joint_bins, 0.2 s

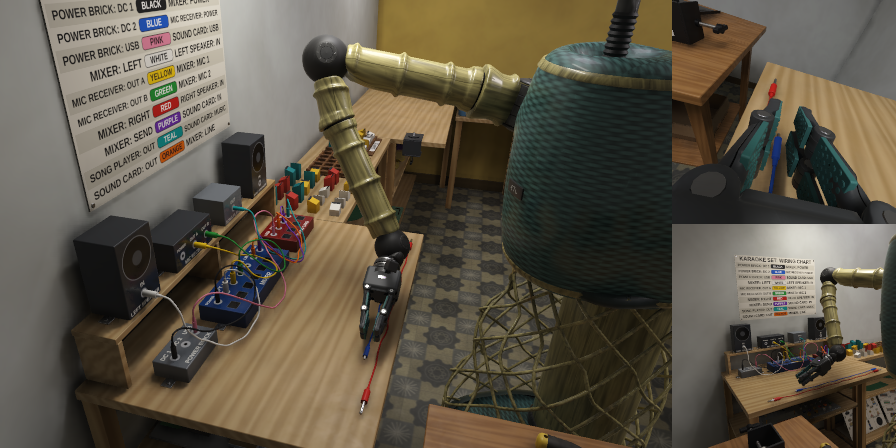R joints 105 13 23 131 -47 57 142, 522 81 61, 39 84 -38, 90 -43 0, 18. Torso joints 667. Base. Camera 736 912 762, -14 -87 -46, -99 15 2

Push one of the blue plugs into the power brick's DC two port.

124 127 126 123 121 126 131 40 127 128 128 128
